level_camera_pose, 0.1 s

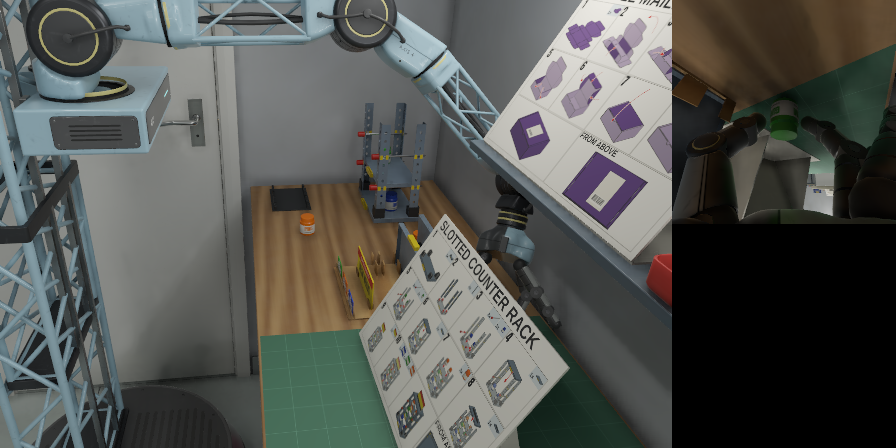R 339 669 940, -21 87 -45, 90 0 -43, 47, tips 0 -36 176, 30 125 157, 0 34 178, -30 125 157. Base. Camera 1509, 1 45 89, 100 -3 0
R585667485479587455590500457047t500500500i500500500m500500500r500500500 B500500500

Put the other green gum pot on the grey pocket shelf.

R585667485479587455590499457039t500504500i500501499m500495500
